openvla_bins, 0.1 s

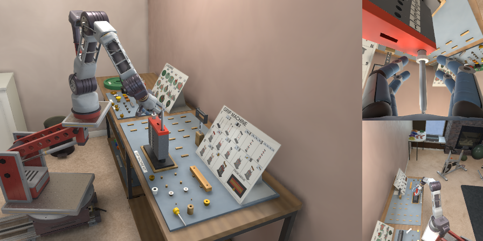R -134 -46 1328, 27 42 87, -89 -24 39, 58, tips 18 -37 147, 18 37 147, -18 37 147, -18 -37 147. Base. Camera 798, 4 -90 -44

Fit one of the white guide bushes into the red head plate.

128 128 128 128 128 128 100 128 129 128 128 127 128 128 127 128 128 129 128 128 128 128
